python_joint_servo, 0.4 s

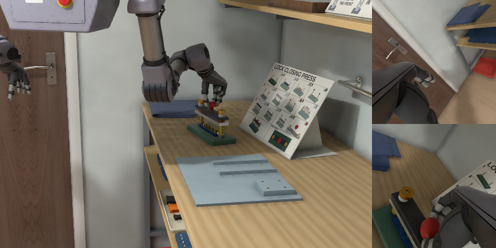R joints 13 3 90 -15 -71 30, 546 -336 132, -1 1 -100, 87 -49 -1, 34, tips 14 20 125, 22 69 125, 5 69 125, -12 43 56, -28 40 51. L joints -34 33 137 11 -64 26, 320 341 175, 0 0 -100, -100 0 0, 96, tips 15 12 123, 26 -105 124, 5 -106 125, -16 -106 122, -40 -102 103. Torso joints 605. Base. Camera -1368 -649 589, 94 20 -27, 21 -98 1
right.servo_j([0.225, 0.049, 1.576, -0.261, -1.243, 0.526])
right.gripper.move(0.034)
right.move_thumb(0.014, 0.020, 0.125)
right.move_index(0.022, 0.069, 0.125)
right.move_middle(0.005, 0.069, 0.125)
right.move_ring(-0.012, 0.043, 0.056)
right.move_little(-0.028, 0.040, 0.051)
left.servo_j([-0.591, 0.571, 2.388, 0.197, -1.110, 0.455])
left.gripper.move(0.096)
left.move_thumb(0.015, 0.012, 0.123)
left.move_index(0.026, -0.105, 0.124)
left.move_middle(0.005, -0.106, 0.125)
left.move_ring(-0.016, -0.106, 0.122)
left.move_little(-0.040, -0.102, 0.103)
torso.move(0.605)
base.move(0.000, 0.000, 0.000)

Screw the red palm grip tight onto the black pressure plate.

right.servo_j([0.401, -0.072, 1.250, -0.703, -1.518, 1.351])
right.gripper.move(0.019)
right.move_thumb(0.014, 0.039, 0.121)
right.move_index(0.022, 0.065, 0.124)
right.move_middle(0.005, 0.062, 0.123)
right.move_ring(-0.012, 0.042, 0.056)
right.move_little(-0.027, 0.039, 0.051)
left.servo_j([-0.591, 0.570, 2.389, 0.198, -1.110, 0.455])
